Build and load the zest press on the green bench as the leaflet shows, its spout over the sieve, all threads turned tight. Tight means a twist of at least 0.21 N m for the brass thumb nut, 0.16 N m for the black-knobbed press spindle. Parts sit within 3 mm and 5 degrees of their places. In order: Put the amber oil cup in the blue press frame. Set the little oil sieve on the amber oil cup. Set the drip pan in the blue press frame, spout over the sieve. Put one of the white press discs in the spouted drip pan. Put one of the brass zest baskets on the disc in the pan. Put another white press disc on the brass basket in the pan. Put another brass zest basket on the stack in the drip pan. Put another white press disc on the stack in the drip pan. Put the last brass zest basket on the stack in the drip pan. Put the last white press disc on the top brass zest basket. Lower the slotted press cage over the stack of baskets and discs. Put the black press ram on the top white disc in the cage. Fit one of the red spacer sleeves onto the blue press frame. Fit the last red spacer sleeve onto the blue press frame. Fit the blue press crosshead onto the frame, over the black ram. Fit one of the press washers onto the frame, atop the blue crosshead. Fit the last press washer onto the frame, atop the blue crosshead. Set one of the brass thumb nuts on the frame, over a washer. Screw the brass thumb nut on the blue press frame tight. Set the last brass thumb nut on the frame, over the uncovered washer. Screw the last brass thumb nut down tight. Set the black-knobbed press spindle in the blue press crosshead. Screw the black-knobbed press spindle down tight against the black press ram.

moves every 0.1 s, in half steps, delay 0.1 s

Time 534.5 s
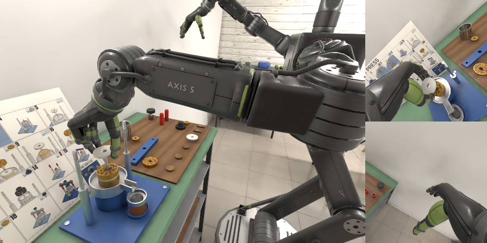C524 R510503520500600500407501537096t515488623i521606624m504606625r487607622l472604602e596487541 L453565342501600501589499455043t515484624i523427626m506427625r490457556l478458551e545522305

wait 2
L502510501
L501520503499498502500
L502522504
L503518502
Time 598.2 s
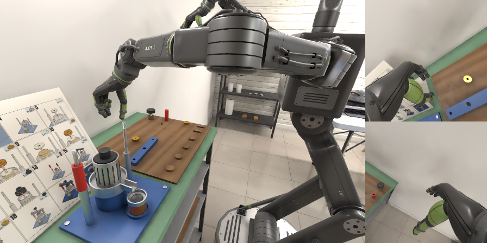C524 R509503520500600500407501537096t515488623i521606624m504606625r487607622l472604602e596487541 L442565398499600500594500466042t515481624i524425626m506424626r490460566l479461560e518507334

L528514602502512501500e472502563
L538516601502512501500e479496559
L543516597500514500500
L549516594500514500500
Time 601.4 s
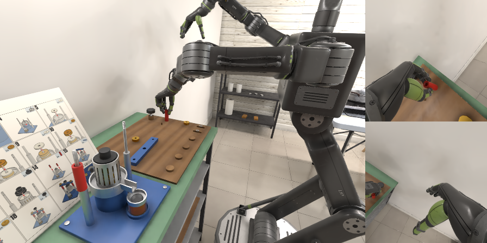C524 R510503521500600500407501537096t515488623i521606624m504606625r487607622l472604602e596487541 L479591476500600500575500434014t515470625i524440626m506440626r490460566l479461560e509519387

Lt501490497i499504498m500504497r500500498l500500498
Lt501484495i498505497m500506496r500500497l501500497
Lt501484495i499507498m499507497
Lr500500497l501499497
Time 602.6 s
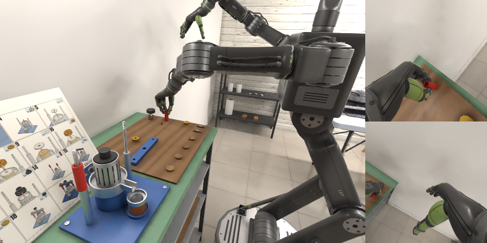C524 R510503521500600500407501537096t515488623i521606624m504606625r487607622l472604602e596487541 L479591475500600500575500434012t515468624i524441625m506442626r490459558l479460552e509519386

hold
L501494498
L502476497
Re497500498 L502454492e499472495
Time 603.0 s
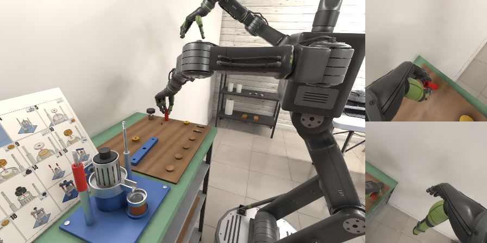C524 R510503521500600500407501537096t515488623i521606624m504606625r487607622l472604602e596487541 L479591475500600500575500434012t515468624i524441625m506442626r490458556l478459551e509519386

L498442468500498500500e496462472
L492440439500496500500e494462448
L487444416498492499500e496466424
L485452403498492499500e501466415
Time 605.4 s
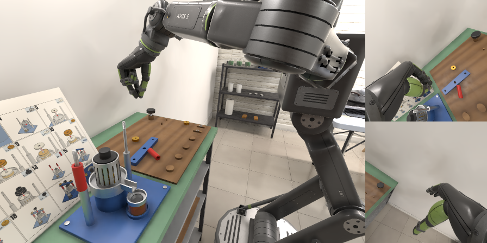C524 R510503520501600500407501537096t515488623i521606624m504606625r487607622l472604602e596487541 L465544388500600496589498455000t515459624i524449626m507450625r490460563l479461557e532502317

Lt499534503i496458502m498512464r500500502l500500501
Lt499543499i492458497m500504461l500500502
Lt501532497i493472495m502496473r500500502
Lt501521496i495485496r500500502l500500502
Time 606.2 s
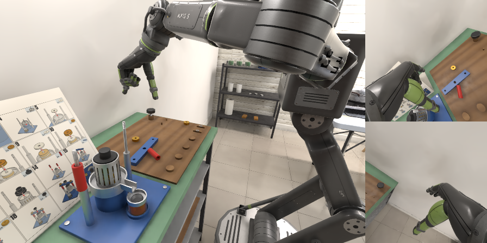C524 R510503520500600500407501537096t515488623i521606624m504606625r487607622l472604602e596487541 L465544388500600496590499456066t515509624i515398625m506457575r490460566l479461560e532502317

L511532502515478502500t500486500i500511500
L513542501518472501500t500489500i500506499
L513544501520468502500t500488500i500508499
L513546501520468502500t500486500i500512500
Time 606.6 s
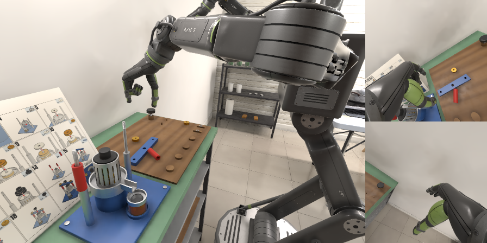C524 R510503520500600500407501537096t515488623i521606624m504606625r487607622l472604602e596487541 L467553389498600509597504475042t515491624i515411625m506456574r490460566l479461560e534506314

L515546502520468502500t500488500i500512500
L515546502520468502500t500492500i500511500
L515544502519468504500t500498500i500504500m500500499
L515546502519468504500t500503500m499500500
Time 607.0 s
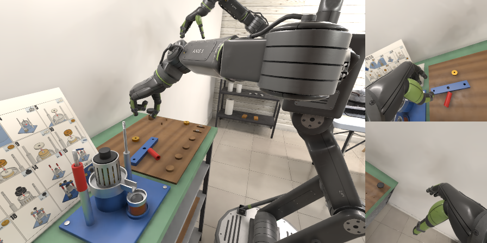C524 R510503520500600500407501537096t515488623i521606624m504606625r487607622l472604602e596487541 L469562390493598521600508496024t515480624i515425625m506456574r490460566l479461560e536510312

L514546504520468502500t500499499i500504499m499500500
L514546504520468502500t501490498i501512498m500500498r500500498l500500498
L514546504520468502500t500499500i500501500m501500500r500500501l501500500e490512508
L515546502521468503500t500493499i500506499m501500499r500500499l500500499e488512509
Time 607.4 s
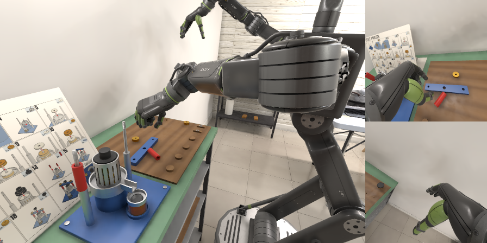C524 R510503520500600500407501537096t515488623i521606624m504606625r487607622l472604602e596487541 L472574391484593533597508524016t516475623i516432624m506457573r490460565l479461559e535514312

L515544502521468503500t499503501i499496501m500500502r500500501l500500501
L514546504520468502500
L514548504518468501500t500504501
L516546505520468502500
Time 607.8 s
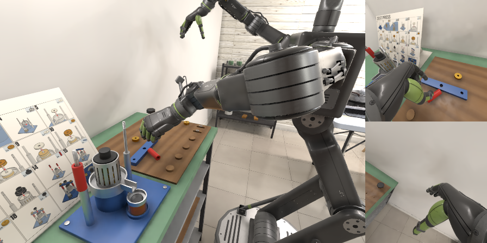C524 R510503520500600500407501537096t515488623i521606624m504606625r487607622l472604602e596487541 L474584392473587542588504548020t515478624i515428625m506457574r490460566l478461560e532519315

L515544502519470504500
L511538502512480503500
L506526501506488501500
L504512500
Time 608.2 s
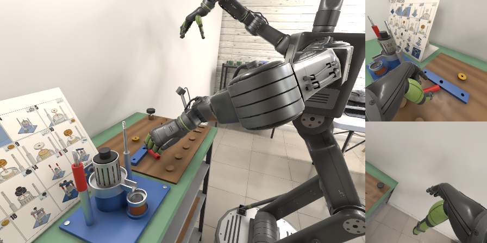C524 R510503520500600500407501537096t515488623i521606624m504606625r487607622l472604602e596487541 L476592392465582545580501561021t515478624i515428625m506457575r490460566l478461560e529523318

hold
hold
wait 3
L501498503
hold
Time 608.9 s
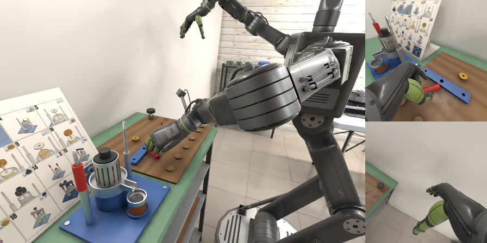C524 R510503520500600500407500537096t515488623i521606624m504606625r487607622l472604602e596487541 L476593393464582545579500562021t515478624i515428625m506457575r490460566l478461560e529524319

hold
hold
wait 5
L506508494e497494501
L508518491
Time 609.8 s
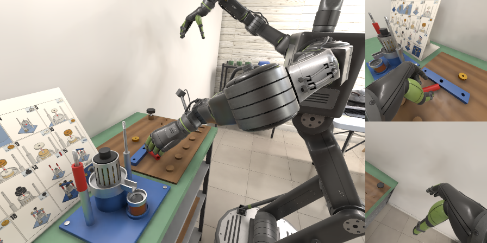C524 R510503520500600500407501537096t515488623i521606624m504606625r487607622l472604602e596487541 L476593393464582545579500562021t515478624i515428625m506457575r490460566l478461560e528524319

L506524494
L505526496
L503524499
L503518499
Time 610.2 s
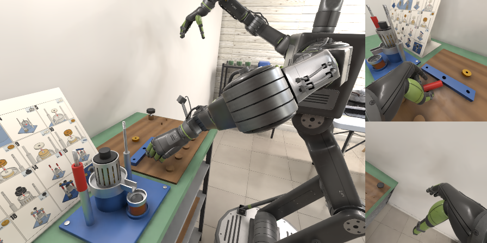C524 R510503520500600500407500537096t515488623i521606624m504606625r487607622l472604602e596487541 L477599391464582545579500562021t515478624i515428625m506457575r490460566l478461560e528526320

hold
L502500501
L502498501
hold
Lt500494500i500505500
hold
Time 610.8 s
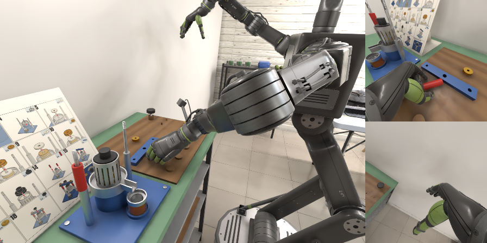C524 R510503520500600500407500537096t515488623i521606624m504606625r487607622l472604602e596487541 L477601392464582545579500562021t515478624i515428625m506457575r490460566l478461560e528527321

Lt500494500i500505500
Lt500495500i500505500
Lt500496500i500505500
Lt500496500i500506500
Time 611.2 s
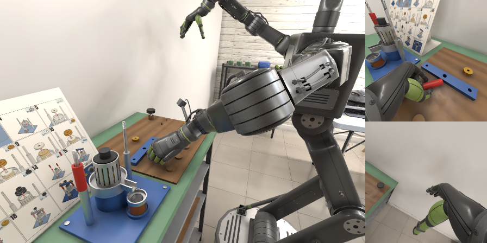C524 R510503520500600500407501537096t515488623i521606624m504606625r487607622l472604602e596487541 L477601391464582545579500562011t515472624i515434626m506457575r490460566l478461560e528527321

Lt500496500i501506500
Lt500495500i501506500
Lt500495498i501505498m500500499
Lt501488496i502512496m500500497r500500498l501500498
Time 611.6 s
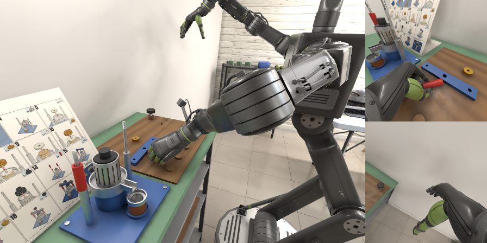C524 R510503520500600500407501537096t515488623i521606624m504606625r487607622l472604602e596487541 L477601391464582545579500562006t515469625i516438626m506457575r490460566l478461560e528527321

Lt502481493i503519492r500500497
Lt502480493m500500497l501500497
Lt502480493i503520492m500500497r500500497
Lm500500497r500500497l501500497
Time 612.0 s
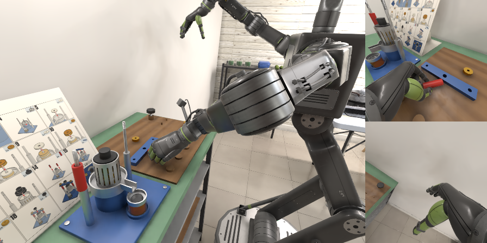C524 R510503520500600500407501537096t515488623i521606624m504606625r487607622l472604602e596487541 L477601391464582545579500562004t515467624i516440625m506456571r490460563l479461557e528527321

Lm500500497
Lm500500497r500500497l500500498
Lm500500497l500500498
hold
Lm500500497r500499498l500499498
L503494499
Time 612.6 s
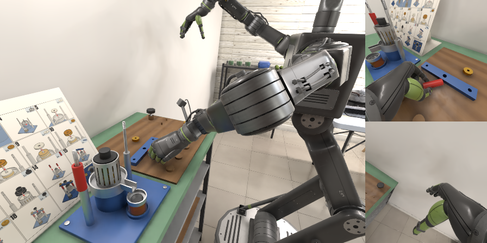C524 R510503520500600500407501537096t515488623i521606624m504606625r487607622l472604602e596487541 L477601391464582545579500562004t515467624i516440625m506456566r490460559l479461553e528527321

L503476499
L500456500m500499498r500499499l500499499
L502444501498502499500
L502446501494504499500
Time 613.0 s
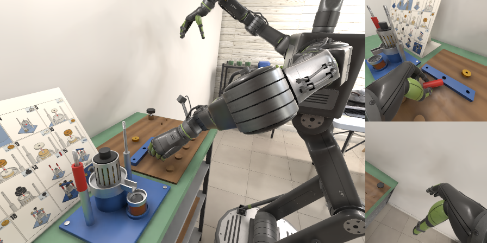C524 R510503520500600500407501537096t515488623i521606624m504606625r487607622l472604602e596487541 L477595391465582545579500562005t515467624i516440625m506455563r490459557l478459552e529524318

L501464503484510500500r499499499l500499499
L501484505475514499500
L501492505469518498500
L501494505469518498500
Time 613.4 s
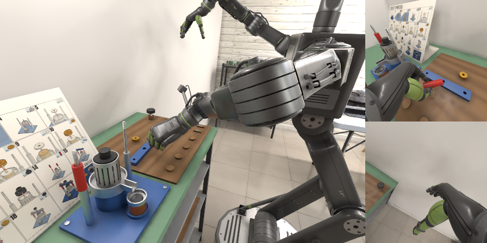C524 R510503520500600500407500537096t515488623i521606624m504606625r487607622l472604602e596487541 L477589392469588536584508554005t515467624i516440625m506455563r490458556l478458551e528521320

L501496505468518500500
L503496506468518500500
L503496506469518498500
L501496505469518498500
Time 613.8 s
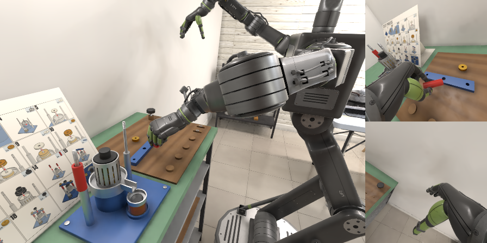C524 R510503520500600500407501537096t515488623i521606624m504606625r487607622l472604602e596487541 L477588392473595517590518539005t515467624i516440625m506455563r490458556l478458551e524520324

L501496505469518498500
L503496506468518500500e479486527
L503496506468518500500
L503498506469518498500
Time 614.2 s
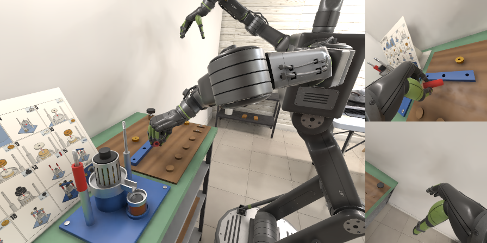C524 R510503520500600500407500537096t515488623i521606624m504606625r487607622l472604602e596487541 L477588393476597497595524521005t515467624i516440625m506455563r490458556l478458551e520517330

L504498505469518498500
L504498505469520498500t504480493i503519493r500499500
L501498505469518498500
L501498505468518500500e482486534
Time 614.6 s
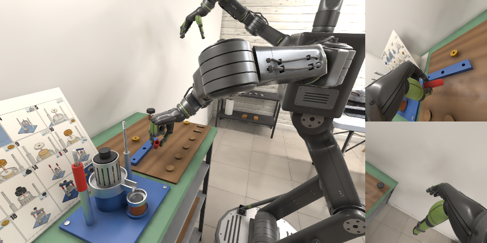C524 R510503520500600500407501537096t515488623i521606624m504606625r487607622l472604602e596487541 L477588393476595480597525504005t516467624i516440625m506455563r490458556l478458551e518516334

L504498505468518500500
L504500505470518499500
L504500505469518498500
L504498505469518498500e490508524
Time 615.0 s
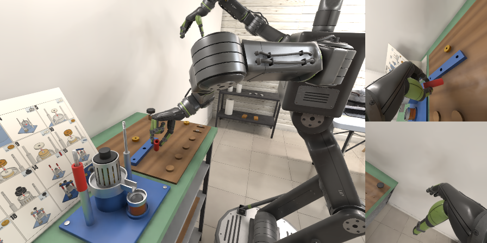C524 R510503520500600500407501537096t515488623i521606624m504606625r487607622l472604602e596487541 L477588394473588461596523485005t517467624i517440626m506455563r490457556l478458551e514514341

L504498505469518498500
L504500505469520498500
L504500505469520501500
L505502503469518501500
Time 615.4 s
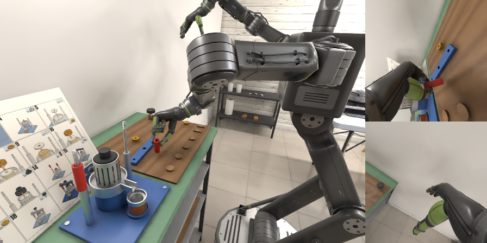C524 R510503520500600500407501537096t515488623i521606624m504606625r487607622l472604602e596487541 L478588394468577445593515467005t517467624i517440626m506455563r490457556l478458551e512515346

L505502503469518498500e493506528
L505500503469516498500e494514518
L503502502475514499500
L503502502482512499500
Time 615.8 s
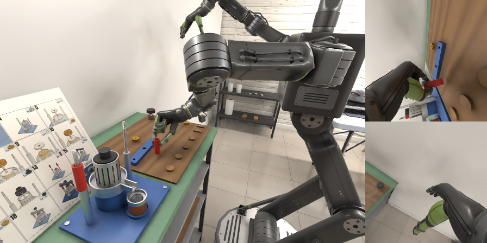C524 R510503520500600500407501537096t515488623i521606624m504606625r487607622l472604602e596487541 L478588395460563434588505452005t517467624i517439626m506455563r490457556l478458551e511516351

L503500499491506499500
hold
L503500499500500500500
hold
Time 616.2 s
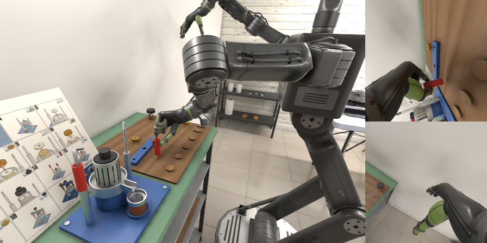C524 R510503520500600500407500537096t515488623i521606624m504606625r487607622l472604602e596487541 L478589395457557431585500447005t517467624i517439626m506455563r490457556l478458551e510516353

hold
hold
L504506498500500504500
L505514496500500507500
L504516498
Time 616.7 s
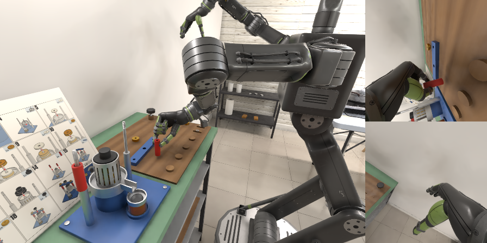C524 R510503520500600500407500537096t515488623i521606624m504606625r487607622l472604602e596487541 L478590395456557430585502447005t517467624i517439626m506455563r490457556l478458551e510517354

L502514497
hold
hold
hold
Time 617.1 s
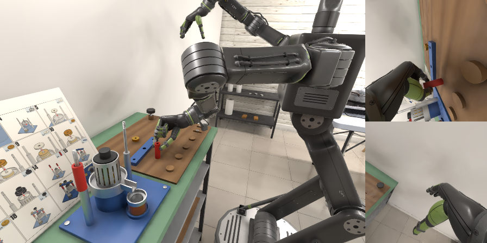C524 R510503520500600500407501537096t515488623i521606624m504606625r487607622l472604602e596487541 L478592394455556431585503447005t517467624i517439626m506455563r490457556l478458551e510519354

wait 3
L501500498
hold
hold
Lt501485495i501515494
Lt500495499i500505499
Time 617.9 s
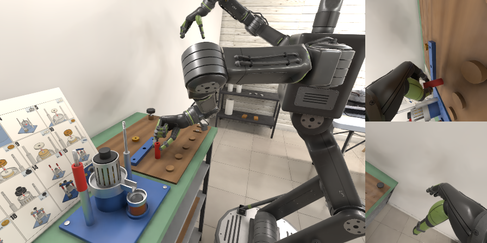C524 R510503520500600500407500537096t515488623i521606624m504606625r487607622l472604602e596487541 L478592394455556431585503447005t517467624i517439626m506455563r490457556l478458551e510519354

L501498498t500501500i500499500
Lt501503500i501497500
Lt501505500i501495500
Lt500510500i500490500m500501505r500501502l500502504
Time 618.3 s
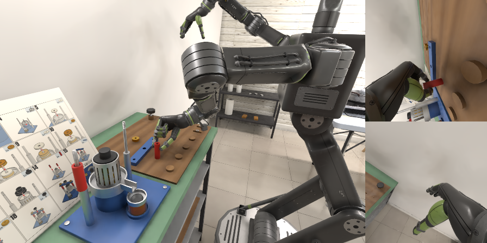C524 R510503520500600500407501537096t515488623i521606624m504606625r487607622l472604602e596487541 L478592394455556431585503447009t517470624i516437626m506455563r490457556l478458551e510519354

Lt499508500i499492500m500501506r500502506l500501503
Li499496500m500500506r500501504l501502506
Lt499501500m500500506l501501502
Lt499500500i499500500m500500505r500500502l500500502
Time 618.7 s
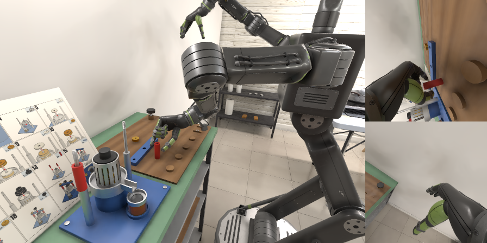C524 R510503520500600500407501537096t515488623i521606624m504606625r487607622l472604602e596487541 L478592394455556431585503447021t516478624i516429626m506456570r490459561l478461556e510519354

L503494499m500501504l500500502
L503478499m500500502r500500502
L501462498r500500502
L501460498r500500502l501500502
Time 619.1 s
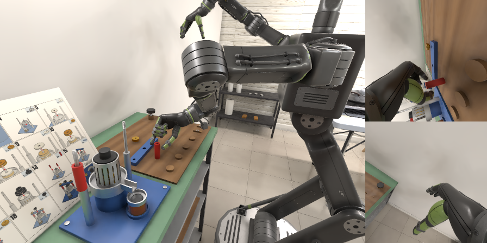C524 R510503520500600500407501537096t515488623i521606624m504606625r487607622l472604602e596487541 L478588394455556431585503447020t515478624i515428626m507457574r490459563l478461558e510517353

L503470499r500500502
L503482499e500486500
Lr500501501
Lr500501501
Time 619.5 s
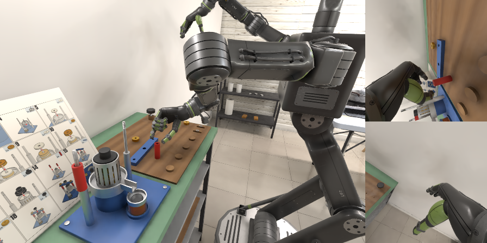C524 R510503520500600500407500537096t515488623i521606624m504606625r487607622l472604602e596487541 L479584394455556431585503447020t515478624i515428626m507456574r490459565l479461559e510515352

hold
hold
Lt500503501i500495501m499500505
Lt499514502i502486502m499495523
Lt500525501i505476501m498472544
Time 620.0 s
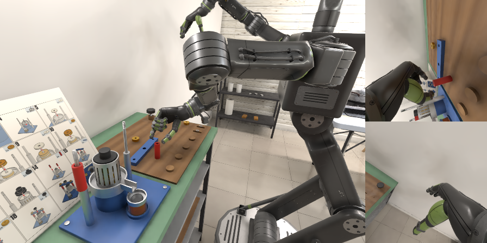C524 R510503520500600500407501537096t515488623i521606624m504606625r487607622l472604602e596487541 L479584394455556431585503447028t515483625i515422627m506457582r490460566l479461559e510514352

Lt500528498i505472497m498449544
Lt500521497i506481497m499447526
Lt500511497i505491497m503466506
Li503497499m502483500
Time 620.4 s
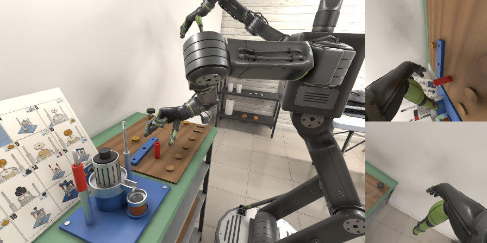C524 R510503520500600500407501537096t515488623i521606624m504606625r487607622l472604602e596487541 L479584394455556431585503447094t515510624i522396625m504405626r490460566l479461559e510514352

hold
Lm501496500
hold
hold
L501496498509502493500t500489502i500508501m500506500
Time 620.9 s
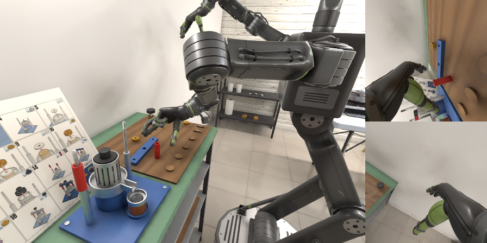C524 R510503520500600500407501537096t515488623i521606624m504606625r487607622l472604602e596487541 L479584394455556431585503447096t515512623i524394624m506394625r490460566l479461559e510514352

L500494496518504485500t500483501i500515501m500512500
L500492493526506480500t500485501i500514501m500512500e524492433
L500492493528506480500t500489500i500512500m500512500e529504427
L500490493528506480500t500487500i500512500m500512500e533504429
